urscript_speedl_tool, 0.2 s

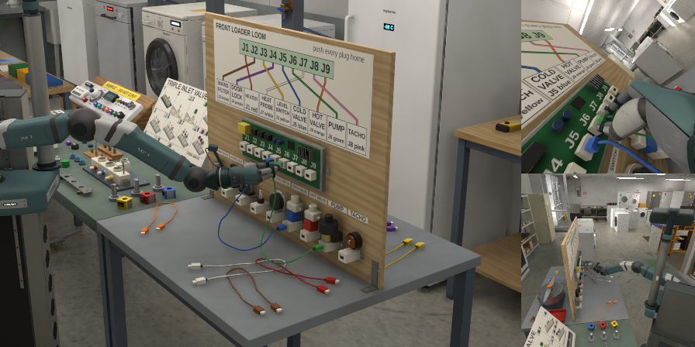R 41 741 2184, 84 -11 53, 53 0 -85, 4, tips 15 32 124, 16 57 125, 7 45 63. Base. Camera 995, 0 33 94, 100 1 0

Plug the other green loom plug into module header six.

speedl(in_tool([0.003, 0.002, 0.006, 0.00, 0.00, 0.00]), a=5)
rq_move(255)
set_thumb([0.004, 0.022, -0.020])
set_index([0.004, -0.016, -0.023])
set_middle([0.000, 0.000, 0.000])
set_base([-0.001, 0.000, 0.01])
